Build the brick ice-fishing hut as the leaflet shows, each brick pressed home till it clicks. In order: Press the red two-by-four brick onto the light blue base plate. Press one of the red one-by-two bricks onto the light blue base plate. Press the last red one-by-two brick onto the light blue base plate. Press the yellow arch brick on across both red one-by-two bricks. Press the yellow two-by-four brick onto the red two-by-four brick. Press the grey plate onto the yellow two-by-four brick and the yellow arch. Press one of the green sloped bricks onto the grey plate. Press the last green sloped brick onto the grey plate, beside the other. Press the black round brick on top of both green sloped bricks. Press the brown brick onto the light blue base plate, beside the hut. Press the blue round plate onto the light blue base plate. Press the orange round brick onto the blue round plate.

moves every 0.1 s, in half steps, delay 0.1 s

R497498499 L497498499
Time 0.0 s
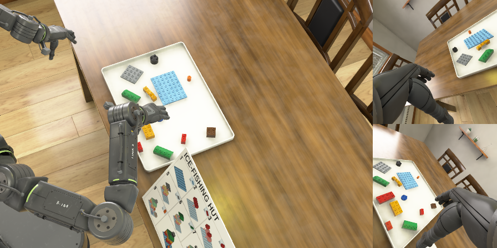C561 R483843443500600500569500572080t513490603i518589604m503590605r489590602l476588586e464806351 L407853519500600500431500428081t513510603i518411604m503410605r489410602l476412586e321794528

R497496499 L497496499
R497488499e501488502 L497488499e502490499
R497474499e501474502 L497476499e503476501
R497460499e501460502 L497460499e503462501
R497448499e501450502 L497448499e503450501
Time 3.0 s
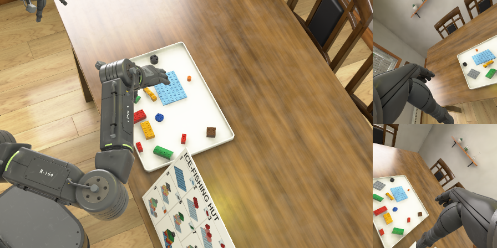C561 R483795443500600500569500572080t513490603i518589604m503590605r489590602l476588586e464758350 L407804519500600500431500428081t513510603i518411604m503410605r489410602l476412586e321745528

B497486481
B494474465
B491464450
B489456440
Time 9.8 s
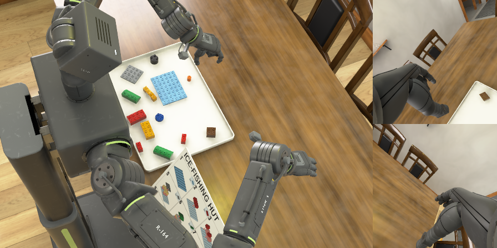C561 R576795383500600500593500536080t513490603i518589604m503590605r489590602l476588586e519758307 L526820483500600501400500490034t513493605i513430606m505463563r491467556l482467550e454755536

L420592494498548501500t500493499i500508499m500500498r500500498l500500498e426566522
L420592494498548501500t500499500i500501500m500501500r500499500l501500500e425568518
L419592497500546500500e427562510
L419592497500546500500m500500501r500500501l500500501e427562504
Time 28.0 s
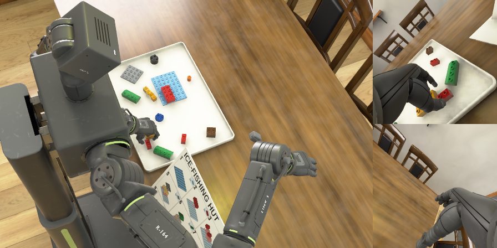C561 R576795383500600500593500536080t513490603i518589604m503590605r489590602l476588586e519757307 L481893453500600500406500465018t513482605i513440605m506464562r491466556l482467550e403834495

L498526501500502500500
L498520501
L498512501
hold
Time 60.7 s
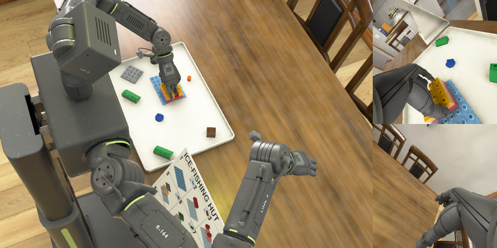C561 R576795383500600500593500536080t513490603i518589604m503590605r489590602l476588586e519758307 L496890505500600500460500592045t512498604i512420605m505462553r491464547l482465543e431802534

L448458531500480500500i501497500m500500505r500502505
L437474539500468500500m500500505r500501503l500501502
L430492544500460500500m500501504r500500502l500500501
L429502545500458500500i500501500m500501503r500500502l500500501
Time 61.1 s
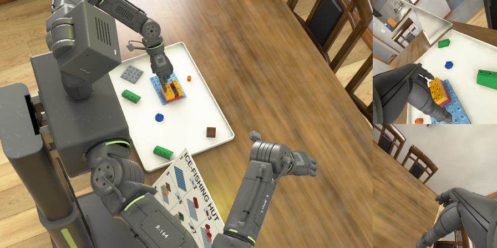C561 R576795383500600500593500536080t513490603i518589604m503590605r489590602l476588586e519758307 L488884510500600501450500586054t512505604i513415605m505463559r491466552l481466547e423794536

L429510545498456501500m500500502
L429514545500456500500r500500502l501500501
L430516544500454500500r500500502l501500501
L430518544500456500500l500500501
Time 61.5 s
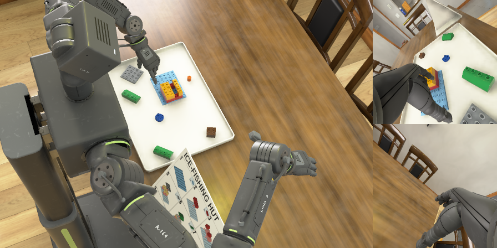C561 R576795383500600500593500536080t513490603i518589604m503590605r489590602l476588586e519758307 L477886518500600500430500572053t512505604i513416605m505463562r492467554l482466548e415787537

L437516539500462500500l500500501
L448514534500468500500
L456512528501474502500
L462514523501480502500
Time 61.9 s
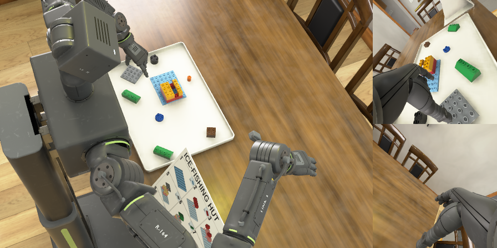C561 R575795383500600500593500536080t513490603i518589604m503590605r489590602l476588586e519758307 L468888524500600500417501555053t512505604i513416605m505463562r492467555l482466549e410783536

L469514519500486500500l500500501
L476512514
hold
Ll501501500
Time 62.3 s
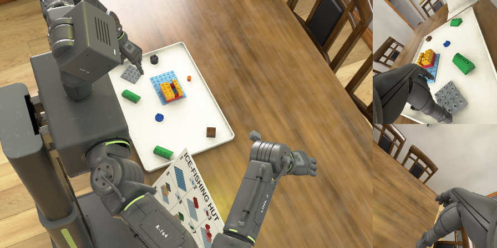C561 R576795383500600500593500536080t513490603i518589604m503590605r489590602l476588586e519758307 L463891527500600500413500549053t512505604i513416605m505463562r492467555l482467550e408783536

hold
hold
hold
L499510498
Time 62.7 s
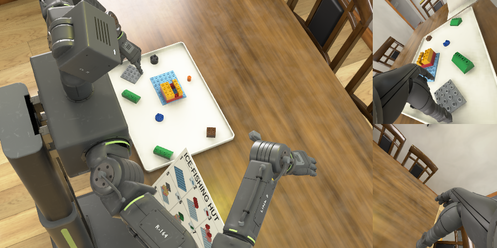C561 R576795383500600500593500536080t513490603i518589604m503590605r489590602l476588586e519758307 L463891528500600500413500549053t512505604i513416605m505463562r492467555l482467550e407783535

L499524498
L499542498e490550485
L497552499e487564477
L497548499
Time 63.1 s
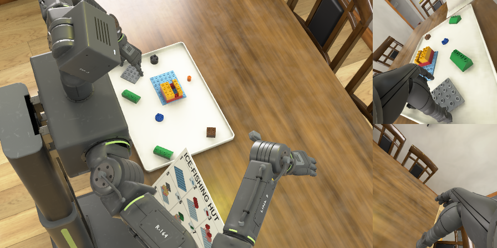C561 R576795383500600500593500536080t513490603i518589604m503590605r489590602l476588586e519758307 L463895528500600499413501549053t512505604i513416605m505463562r492467555l482467550e407787534

L497536499502500499500
hold
hold
L499504498
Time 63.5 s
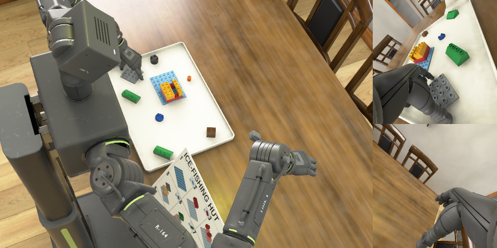C561 R575795383500600500593500536080t513490603i518589604m503590605r489590602l476588586e519757307 L463900528500600500413500549054t512506604i513416605m505463562r492467555l482467550e405795532

hold
Lt501499500
hold
Lt501497501i500502501
Lt500492501i500507501
Lt501487502i501512502m500500497r500500498l500500498
Lt501485502i501514502
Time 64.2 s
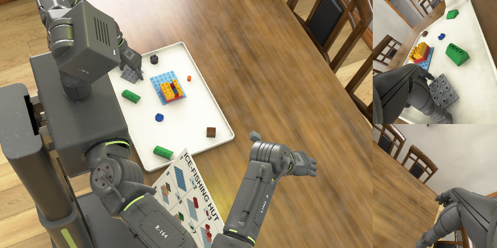C561 R576795383500600500593500536080t513490603i518589604m503590605r489590602l476588586e519757308 L463900528501600500413500549053t512505604i512417606m505463562r492467555l482467550e405795532

Lr500500497l501500498
Lm500500497l501500498
Lr500500498
hold
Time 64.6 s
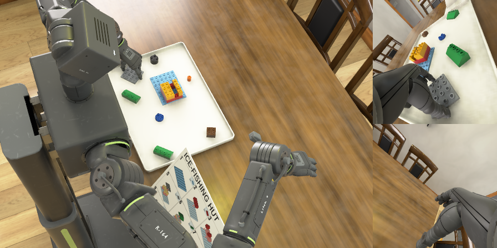C561 R576795383500600500593500536080t513490603i518589604m503590605r489590602l476588586e519757308 L463900528501600500413500549043t512499605i513423607m505463558r492467552l483467547e405794532

Li500508500m500500497r500500498l500500498
hold
L496506500
L497492499t501492500i501508500m500500498r500499498l500499498
L503474496e493482503
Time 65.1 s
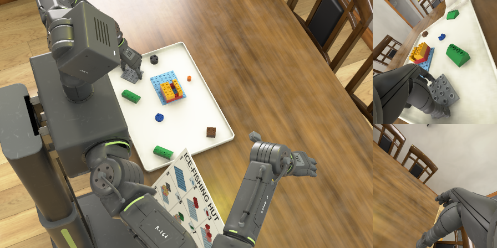C561 R576795383500600500593500536080t513490603i518589604m503590605r489590602l476588586e519757308 L463900527500600500413500549042t512498606i512424606m505463555r492467550l482467545e405794532

L519452489500504500500t501491500i501508500m500499498e499462512
L536434478500512500500e508456516
L555436467499524498500t500490500i500509500r500499499l500499499
L567446459499536498500
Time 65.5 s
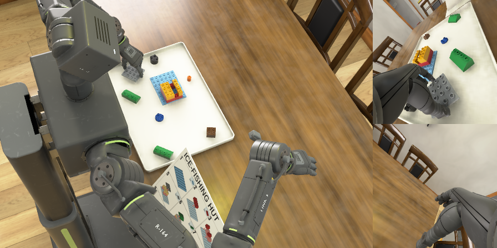C561 R575795384500600500593500536080t513490603i518589604m503590605r489590602l476588586e519758307 L465894526500600500414500551041t513497605i513425606m505462553r492466548l482466543e405790533

L574462456500542500500
L579472456501546502500
L581478457501548502500t500490500i501510500r499499499
L582482454500548500500
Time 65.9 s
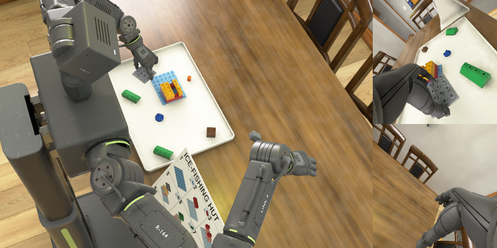C561 R576795383500600500593500536080t513490603i518589604m503590605r489590602l476588586e519757307 L477887519501600500426501568041t513497605i513425606m505462552r492465548l482465543e409791534

L582484454500548500500
L582488454502546499500
L579494456502540499500
L570500460502532499500
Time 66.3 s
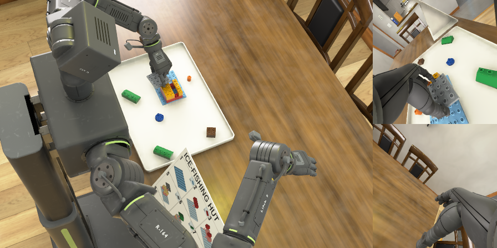C561 R576795383500600500593500536080t513490603i518589604m503590605r489590602l476588586e519757307 L490885512500600499447501585041t513497605i513425606m505462552r491464547l482465543e418802533

L550506470
L527510483
L510510493
L501508497
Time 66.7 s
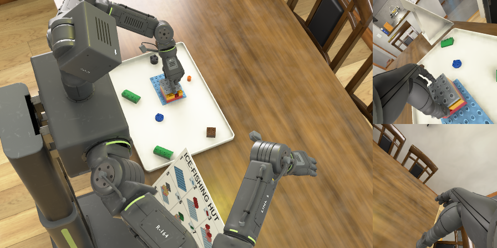C561 R576795383500600500593500536080t513490603i518589604m503590605r489590602l476588586e519757307 L500885506500600500459500591041t513497605i513425606m505462552r491464547l482465543e426809530

hold
L499502498
hold
hold
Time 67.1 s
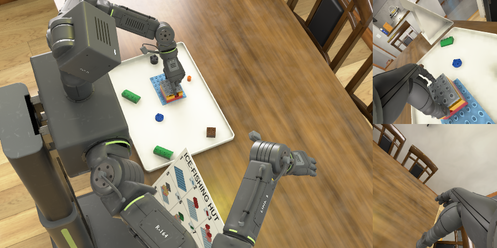C561 R576795383500600500593500536080t513490603i518589604m503590605r489590602l476588586e519757307 L500887506500600500460500591041t513497605i513425606m505462552r491464547l482465543e427810529

hold
L498502501
L498504501
L498506501
L500508500
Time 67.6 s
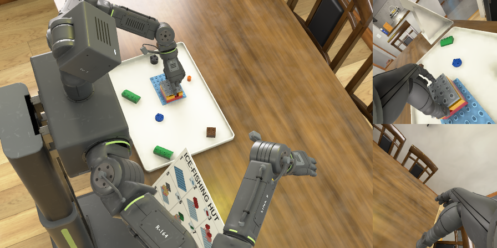C561 R576795383500600500593500536080t513490603i518589604m503590605r489590602l476588586e519757307 L500887506500600500460500591041t513497605i513425606m505462552r491464547l482465543e427810529

L500508500
L498506501
L497504499
L497502499
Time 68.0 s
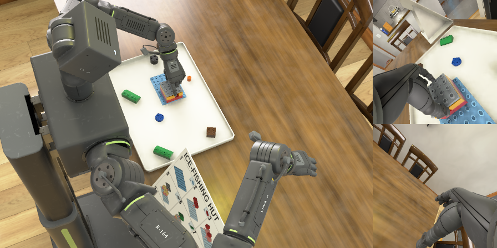C561 R576795383500600500593500536080t513490603i518589604m503590605r489590602l476588586e519757307 L500888506500600500460500591041t513497605i513425606m505462552r491464547l482465543e427811529

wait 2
Lt501495500i500505500
Lt501500500i501500500
Lt500501500i500499500
L497496499t500502500i500499500
L497490499t500502500i500498500
L498482501t500502500i500498500
L498478501i500497500
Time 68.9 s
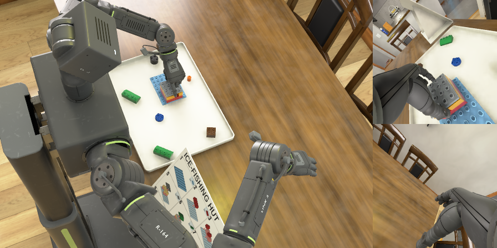C561 R576795383500600500593500536080t513490603i518589604m503590605r489590602l476588586e519757307 L500888506500600500460500591044t513499605i513423606m505462552r491464547l482465543e427811529

L500476500t500502500i500497500m500501504r500502502l501502502
Lt500502500m500500505r500501505l500501504
L499490498t500502500i500498500m500500505r500501504
Li499499500m500500505l500500502
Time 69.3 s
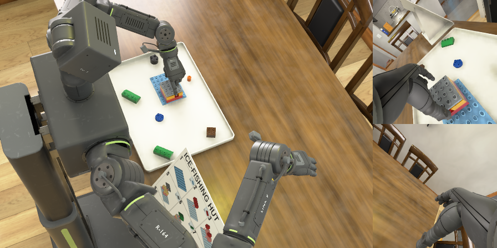C561 R576795383500600500593500536080t513490603i518589604m503590605r489590602l476588586e519757307 L500885506500600500460500591048t513502605i513419606m505463556r491466549l482467544e426809530

Lm500501504r500499503l500500503
Lm500501504
Lr500499503
Lt500496500i500504500r500501502l501501502
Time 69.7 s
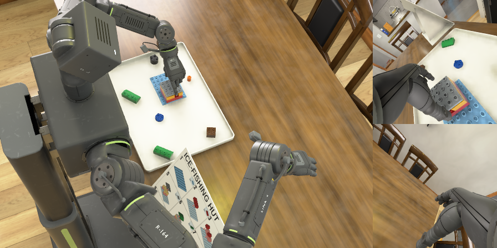C561 R576795383500600500593500536080t513490603i518589604m503590605r489590602l476588586e519757307 L500884506500600500460500591050t513503605i512418606m505463561r491465553l481467548e426809530

Lt500490500i500510500r500501502
Lt500490500i500510500
Lt500491500i500509500
Lt500491500i500510500
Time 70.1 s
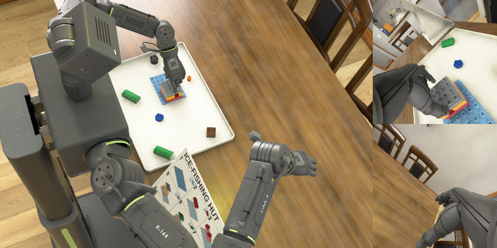C561 R576795383500600500593500536080t513490603i518589604m503590605r489590602l476588586e519757307 L500884506500600500460500591036t513494605i512428606m505464562r491466555l482468550e426809530

Lt500491500i500510500
Lt500492500i500511500
Lt500491500
Lt500497499i500504499
